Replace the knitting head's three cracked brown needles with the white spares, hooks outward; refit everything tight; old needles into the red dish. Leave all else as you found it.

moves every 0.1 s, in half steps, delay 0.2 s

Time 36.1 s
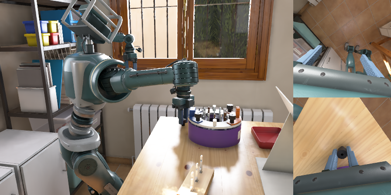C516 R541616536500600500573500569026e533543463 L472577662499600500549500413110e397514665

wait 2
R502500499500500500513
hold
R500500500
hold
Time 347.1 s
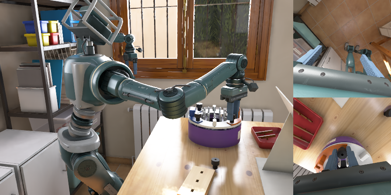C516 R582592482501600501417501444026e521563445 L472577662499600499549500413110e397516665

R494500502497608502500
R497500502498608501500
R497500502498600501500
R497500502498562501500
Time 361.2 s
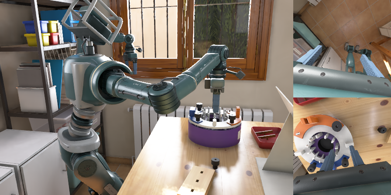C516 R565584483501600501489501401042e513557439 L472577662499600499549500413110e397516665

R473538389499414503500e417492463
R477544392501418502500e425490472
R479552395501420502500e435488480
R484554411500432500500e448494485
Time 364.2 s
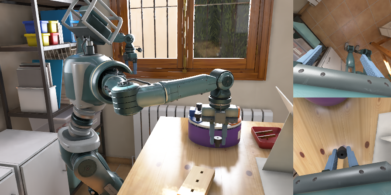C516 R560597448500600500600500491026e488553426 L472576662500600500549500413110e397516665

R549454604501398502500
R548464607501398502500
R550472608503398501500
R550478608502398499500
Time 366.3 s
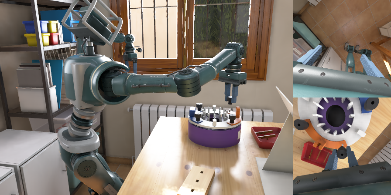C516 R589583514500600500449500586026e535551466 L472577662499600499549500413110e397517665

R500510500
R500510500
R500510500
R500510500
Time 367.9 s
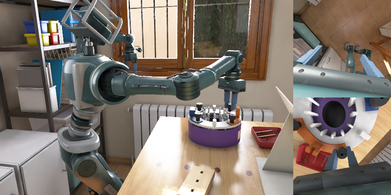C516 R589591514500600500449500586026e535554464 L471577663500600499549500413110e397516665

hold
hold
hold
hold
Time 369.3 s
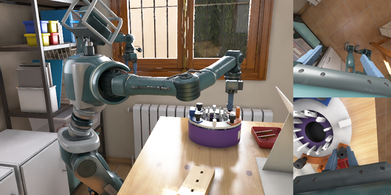C516 R589591514500600501541499591026e535555464 L472577662500600499549500413110e397517665

R500502500497608499500
R500502500497608499500
R500502500497608499500
R500502500497608499500
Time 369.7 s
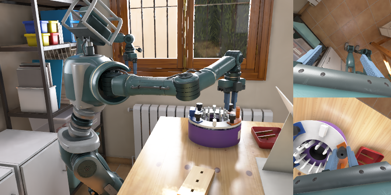C516 R589591514500600501595499532026e535554464 L472577662499600499549500413110e397517665

R502502499497610499500
R503502501497610499500
R503502501497608499500
R503502501497608499500
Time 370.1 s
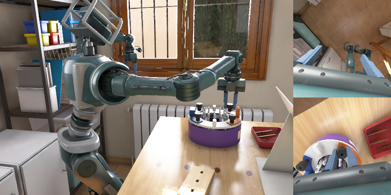C516 R589591514500600501588500452025e535555464 L472577662500600499549500413110e397517665

R502502499497608499500e500494500
R502502499496608498500
R502502499496610498500
R502502499497610499500
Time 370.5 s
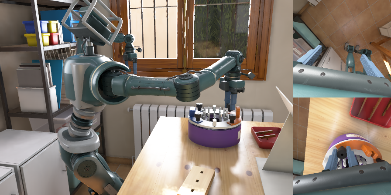C516 R589591514499600501525501403025e535555464 L472576662500600500549500413110e397516665

R502502499497608499500
R502502499496608500500
R502502499496608500500
R502500499496608500500
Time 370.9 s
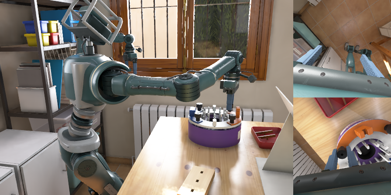C516 R589591514500600501445501416025e535555464 L472577662499600499549500413110e397516665

R502500499497610499500
R502500499497610499500e501496502
R502500499497608499500
R502500499497600499500
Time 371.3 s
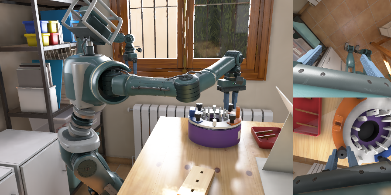C516 R589592514500600501401500483025e535556464 L472577662499600499549500413110e397516665

R502500499497562499500
R502500499498522501500
R502500499500504500500
hold
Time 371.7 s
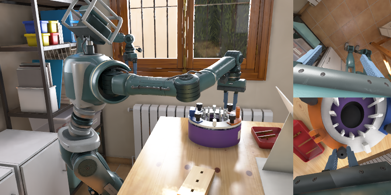C516 R589592514500600500413500549025e535556464 L472577662499600499549500413110e397516665

hold
R502500499500454500510
R502500499500408500507
R500500500501390502500
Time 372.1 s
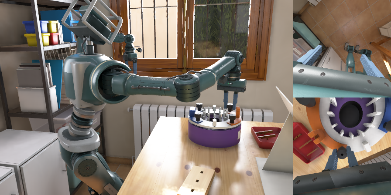C516 R589592514500600500414500551025e535556465 L472577662499600499549500413110e397516665

R498500501501390502500
R500500500503392501500
R500500500503392501500e498492497 Le499500498
R500500500501392502500
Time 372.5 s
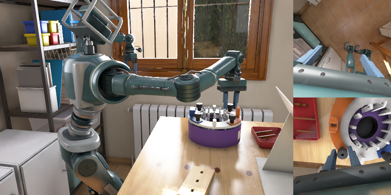C516 R589592514500600500401500488032e535556465 L472577662499600499549500413110e397516665

R500500500500392500500
R500500500501392502500
R500500500501392502500
R500500500503390501500
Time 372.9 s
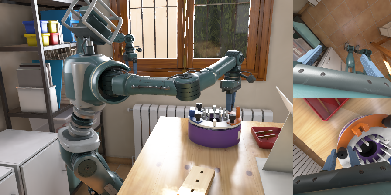C516 R589592514500600500441500419032e535555465 L472577662499600500549500413110e397516665

R500500500503390501500
R500500500503392501500
R500500500501392502500
R500500500500392500500
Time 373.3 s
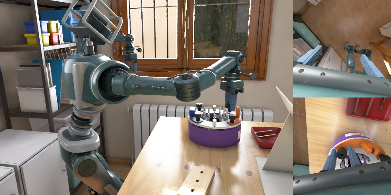C516 R589592514500600500530500405032e535555465 L472577662499600500549500413110e397516665

R500500500503392501500
R500500500501392502500
R502500499501392502500e499492498 Le499500498
R500500500501390502500
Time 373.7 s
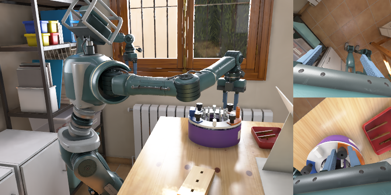C516 R589592514500600500591500457032e535555465 L472577662499600499549500413110e397516665

R500498500503392501500
R500500500503392501500
R500500500501392502500
R500500500501392502500
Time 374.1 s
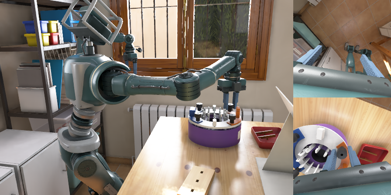C516 R589591514500600500593500538032e535554464 L472577662499600499549500413110e397516664

R500500500501392502500
R500500500501392502500
R500502500501390502500
R500502500501390502500
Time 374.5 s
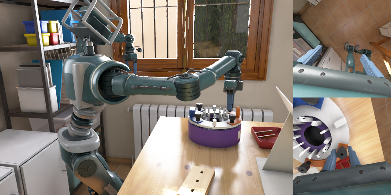C516 R589591514500600500535500594032e535555464 L472577662499600499549500413110e397516664

R500500500502406499488
R500500500500484500500
R499500498498566501500e501494502
R499500498499602498500
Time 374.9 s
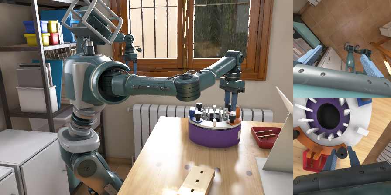C516 R589592514500600500465500594032e535555464 L472577662499600499549500413110e397516664

R500500500499608498500
R500500500497608499492
R500500500497608499500
R500500500497610499500
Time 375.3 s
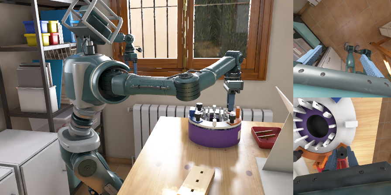C516 R589592514500600501521499598026e535555464 L472577662499600499549500413110e397516665

R500500500497610499500
R500500500496608500500
R500500500496608500500e499492503
R500500500496608500500
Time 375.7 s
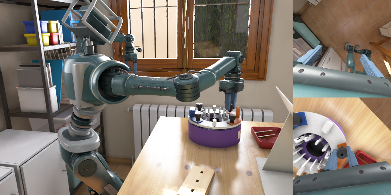C516 R589592514500600501586499551026e535555464 L472577662499600499549500413110e397516665

R501500502497608499500
R501500502497608499500
R501500502497608499500
R503500501497610499500
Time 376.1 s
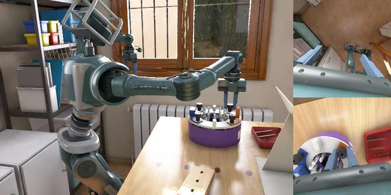C516 R589592514500600500596500471026e535555464 L472576662500600500549500413110e397517664

R503500501497610499500
R503500501496608498500
R503500501496608498500
R503500501496610498500
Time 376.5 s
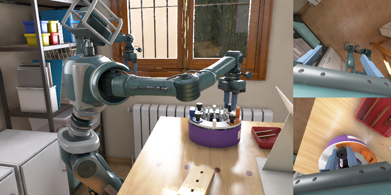C516 R589592514499600501553501415026e535555464 L472577662500600500549500413110e397516664

R504500500496610498500e501494502
R503500498496608498500
R503500498496608498500
R503500498494610499500
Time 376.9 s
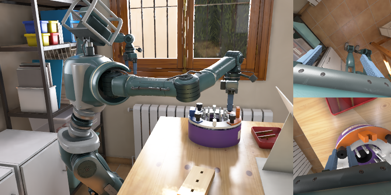C516 R589592514499600501473501404026e535555464 L472577662499600500549500413110e397516664

R503500498496610500500
R503500498496608500500
R502500499496608500500
R501500497497608499500
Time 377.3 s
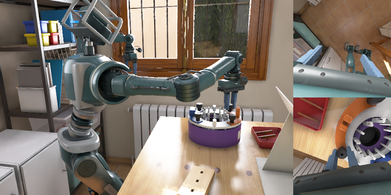C516 R589592514500600501411501454026e535555464 L471577662499600499549500413110e397516664

R501500497497602499500
R501500497497564499500e501494502
hold
hold
